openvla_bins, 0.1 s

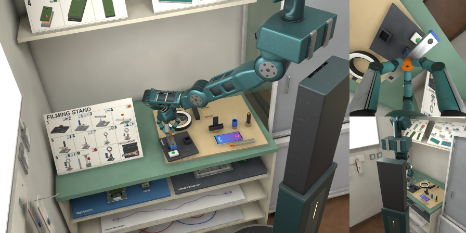R -30 73 1872, 6 77 64, -88 34 -32, 22, tips 0 -20 152, 17 10 151, -16 9 152. Base. Camera 1375, -7 -77 -64

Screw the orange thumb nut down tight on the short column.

128 128 128 128 128 128 13 128 128 128 130 129 129 128 128 128 128 128 128
